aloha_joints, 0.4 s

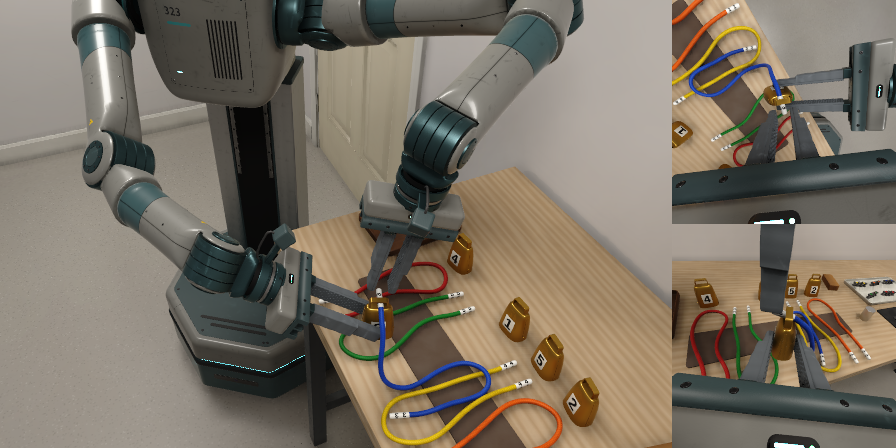R joints 65 -22 -57 44 -90 60 -57, 597 430 106, -18 85 -50, 98 21 0, 33. L joints -47 117 42 99 -64 72 -143, 572 440 174, 5 -20 -98, 21 -96 21, 20. Torso joints 640. Camera 1146 491 814, -72 -15 -68, -21 98 0
[-0.822, 2.046, 0.734, 1.729, -1.112, 1.250, -2.503, 0.16, 1.138, -0.382, -0.995, 0.775, -1.567, 1.039, -0.991, 0.26, 0.640]

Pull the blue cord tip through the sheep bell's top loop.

[-0.850, 2.055, 0.728, 1.725, -1.118, 1.218, -2.506, 0.16, 1.138, -0.381, -0.995, 0.776, -1.566, 1.039, -0.990, 0.18, 0.640]
